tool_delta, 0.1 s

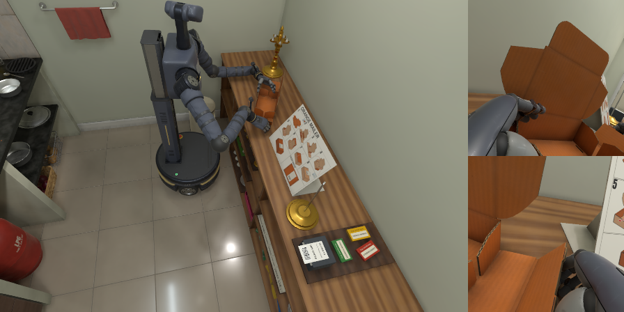R 259 1166 1117, 14 93 35, 97 -5 -25, 44, tips 14 17 124, 21 76 125, 4 76 125, -13 76 121, -27 80 109. L 295 1115 1414, -13 31 -94, -91 33 24, 90, tips 19 -2 125, 21 -107 124, 4 -107 124, -12 -110 121, -28 -106 101. Base. Camera 1186, 6 80 60, 100 -7 0

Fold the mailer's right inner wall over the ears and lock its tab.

R510515508491500498501t500500500i500500500m500500500r500501500l500500500 L497500500500500498485t500496500i500500500r498504502l500499500 B500500500
